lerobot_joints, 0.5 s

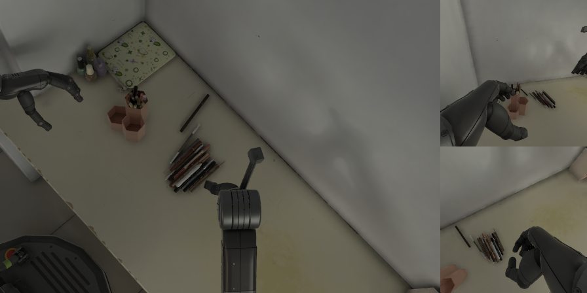R joints 86 42 -53 97 -103 102 -68, 547 -166 956, -6 67 -74, 52 -61 -60, 4, tips 17 32 106, 18 58 107, 6 43 74, -10 40 65, -21 40 59. L joints 2 94 8 142 60 -31 85, 415 188 959, 19 -65 -73, -98 -4 -21, 76, tips 15 -2 125, 21 -93 126, 4 -92 125, -12 -93 122, -27 -94 107. Torso joints 187. Camera 258 -246 1956, 34 13 -93, 70 -69 16
{"right_j1.pos": 86.1, "right_j2.pos": 42.0, "right_j3.pos": -52.9, "right_j4.pos": 97.2, "right_j5.pos": -102.7, "right_j6.pos": 101.7, "right_j7.pos": -68.4, "right_grip.pos": 4, "right_thumb_x.pos": 17.5, "right_thumb_y.pos": 31.9, "right_thumb_z.pos": 106.0, "right_index_x.pos": 18.4, "right_index_y.pos": 58.5, "right_index_z.pos": 107.0, "right_middle_x.pos": 6.1, "right_middle_y.pos": 43.4, "right_middle_z.pos": 74.0, "right_ring_x.pos": -9.7, "right_ring_y.pos": 40.2, "right_ring_z.pos": 65.1, "right_little_x.pos": -21.5, "right_little_y.pos": 39.5, "right_little_z.pos": 59.3, "left_j1.pos": 2.3, "left_j2.pos": 93.7, "left_j3.pos": 8.2, "left_j4.pos": 142.0, "left_j5.pos": 60.2, "left_j6.pos": -30.7, "left_j7.pos": 84.6, "left_grip.pos": 79, "left_thumb_x.pos": 15.2, "left_thumb_y.pos": -1.7, "left_thumb_z.pos": 124.7, "left_index_x.pos": 21.0, "left_index_y.pos": -92.5, "left_index_z.pos": 125.6, "left_middle_x.pos": 4.1, "left_middle_y.pos": -92.0, "left_middle_z.pos": 125.3, "left_ring_x.pos": -12.5, "left_ring_y.pos": -92.8, "left_ring_z.pos": 121.6, "left_little_x.pos": -27.3, "left_little_y.pos": -94.3, "left_little_z.pos": 107.2, "t1.pos": 187.0}

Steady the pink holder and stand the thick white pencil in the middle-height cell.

{"right_j1.pos": 84.3, "right_j2.pos": 42.7, "right_j3.pos": -54.7, "right_j4.pos": 96.7, "right_j5.pos": -97.2, "right_j6.pos": 100.1, "right_j7.pos": -46.2, "right_grip.pos": 4, "right_thumb_x.pos": 17.5, "right_thumb_y.pos": 32.9, "right_thumb_z.pos": 106.5, "right_index_x.pos": 17.6, "right_index_y.pos": 60.3, "right_index_z.pos": 107.8, "right_middle_x.pos": 6.1, "right_middle_y.pos": 43.4, "right_middle_z.pos": 74.4, "right_ring_x.pos": -9.8, "right_ring_y.pos": 40.2, "right_ring_z.pos": 66.2, "right_little_x.pos": -20.6, "right_little_y.pos": 39.5, "right_little_z.pos": 59.4, "left_j1.pos": -7.2, "left_j2.pos": 67.3, "left_j3.pos": 5.1, "left_j4.pos": 141.8, "left_j5.pos": 41.6, "left_j6.pos": -28.0, "left_j7.pos": 76.4, "left_grip.pos": 79, "left_thumb_x.pos": 15.3, "left_thumb_y.pos": -1.4, "left_thumb_z.pos": 124.7, "left_index_x.pos": 20.9, "left_index_y.pos": -92.5, "left_index_z.pos": 125.6, "left_middle_x.pos": 4.1, "left_middle_y.pos": -91.7, "left_middle_z.pos": 125.3, "left_ring_x.pos": -12.5, "left_ring_y.pos": -92.6, "left_ring_z.pos": 121.6, "left_little_x.pos": -27.2, "left_little_y.pos": -94.5, "left_little_z.pos": 107.8, "t1.pos": 187.7}
